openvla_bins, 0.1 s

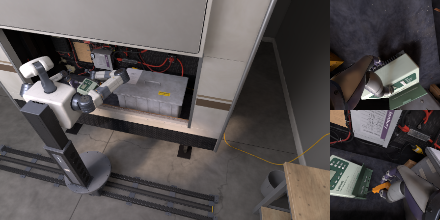R -607 -242 1951, -28 58 76, 50 -59 63, 17, tips 15 30 124, 24 60 125, 6 64 125, -10 43 56, -22 42 51. L -838 -238 2127, 94 29 15, 30 -57 -77, 66, tips 15 -8 124, 21 -88 125, 4 -88 125, -12 -88 122, -27 -96 106. Base. Camera 1536, 2 -67 -74

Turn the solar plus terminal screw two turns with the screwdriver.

128 128 128 128 127 128 6 128 128 128 128 128 128 128 128 128 128 128 128 128 128 128 128 128 128 128 128 128 136 128 128 128 128 128 128 128 128 128 128 128 128 128 128 128 128 128 128
